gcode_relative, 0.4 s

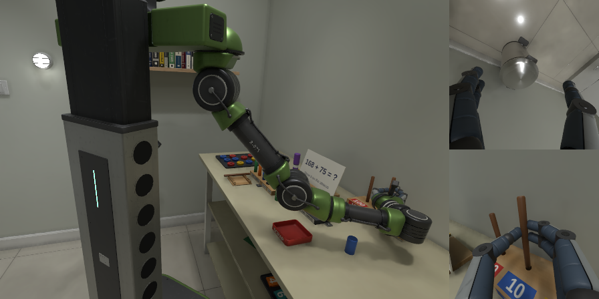R 485 -748 904, 99 -15 0, -15 -99 0, 5, tips 0 -11 144, 12 11 146, -12 11 146. L 442 584 644, -15 26 -95, -95 23 21, 126, tips 0 75 145, 12 -74 147, -12 -74 147. Base. Camera -537 -591 1292, 84 46 -30, 49 -87 5

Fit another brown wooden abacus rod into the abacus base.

T1 G91 G1 X0.5 Y-0.4 Z-7.2 A0.0 B0.0 C0.0 S0.0
